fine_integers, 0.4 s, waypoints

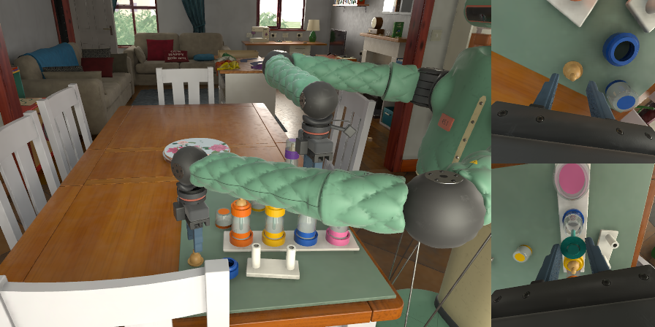R 633 89 985, 0 0 -100, -6 100 0, 39. L 941 123 853, 0 0 -100, -23 97 0, 46. Base. Camera 958 870 1393, -17 -90 -40, -98 19 1
63339,8895,98481,-1006,31395,25,3895,94053,12307,85343,-3694,31193,-32,4574,0,0,0

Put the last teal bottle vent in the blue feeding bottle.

63339,8895,93981,-1043,31388,67,3738,94053,12307,84943,-3678,31180,-7,4574,45,-26,-1
